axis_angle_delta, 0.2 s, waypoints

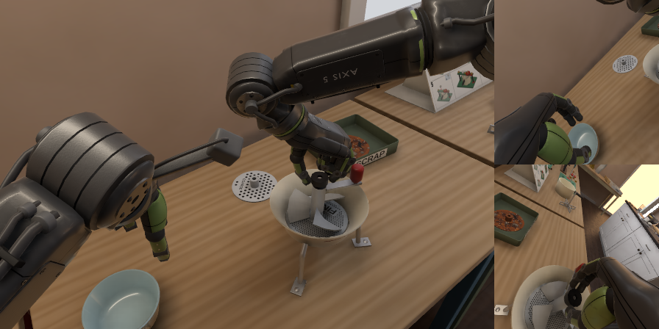R 482 -142 198, 1 -2 -100, -36 -93 1, 29, tips 14 26 123, 24 70 125, 6 70 125, -10 42 56, -22 42 51. L 481 140 247, 0 -1 -100, -98 21 0, 40, tips 15 -19 125, 24 -74 125, 6 -74 125, -10 -40 66, -21 -40 59. Base. Camera 161 183 590, 67 -39 -62, -55 -83 -7

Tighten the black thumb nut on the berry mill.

right position: -0.2 0.1 0.0; rotation: 0.00 0.00 1.00 27.0; gripper: 2.9; thumb: 0.0 -0.2 0.1; index: 0.0 0.0 0.1; middle: 0.0 -0.1 0.0; ring: 0.0 -0.1 0.2; little: 0.0 -0.1 0.2
left position: 0.0 0.0 0.0; rotation: -1.00 0.06 -0.02 0.9; gripper: 4.1; thumb: 0.0 0.0 0.0; index: 0.0 0.0 0.0; middle: 0.0 0.0 0.0; ring: 0.0 0.0 0.0; little: -0.1 0.0 -0.1
base: 0.0 0.0 0.0
